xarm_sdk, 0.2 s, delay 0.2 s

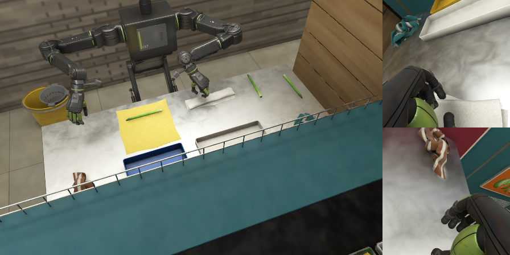R 434 -459 966, 1 -1 -100, 87 -49 1, 42, tips 15 18 125, 21 75 126, 4 75 125, -13 76 122, -27 78 109. L 446 149 923, 0 0 -100, -81 -59 0, 13, tips 18 -27 106, 17 -67 108, 7 -44 74, -10 -40 66, -21 -39 59. Base. Camera 1621 -279 2164, -61 19 -77, 33 94 -2
right.set_servo_cartesian([433.9, -458.7, 966.0, 179.1, 0.2, 60.8])
right.set_gripper_position(368)
right.move_thumb(15.1, 18.5, 124.8)
right.move_index(20.7, 74.9, 125.6)
right.move_middle(4.1, 75.3, 125.5)
right.move_ring(-12.8, 75.9, 121.6)
right.move_little(-27.5, 77.6, 109.3)
left.set_servo_cartesian([446.1, 148.8, 922.7, 179.9, -0.2, -53.7])
left.set_gripper_position(113)
left.move_thumb(17.6, -27.3, 106.3)
left.move_index(17.3, -66.5, 107.6)
left.move_middle(6.5, -43.7, 73.9)
left.move_ring(-9.8, -40.3, 65.8)
left.move_little(-21.2, -38.7, 59.2)
base.move(0.0, 0.0, 0.0)

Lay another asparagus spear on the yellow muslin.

right.set_servo_cartesian([434.4, -458.3, 965.8, 179.1, 0.3, 60.9])
right.set_gripper_position(370)
right.move_index(20.7, 74.8, 125.6)
right.move_middle(4.1, 75.2, 125.5)
right.move_ring(-12.8, 75.7, 121.6)
right.move_little(-27.3, 78.1, 109.3)
left.set_servo_cartesian([443.7, 235.6, 924.0, 179.9, 0.1, -41.5])
left.set_gripper_position(114)
left.move_thumb(17.5, -27.6, 106.1)
left.move_index(17.0, -66.6, 107.7)
left.move_middle(6.5, -43.8, 74.1)
left.move_ring(-9.8, -40.3, 66.0)
left.move_little(-20.5, -38.8, 59.1)
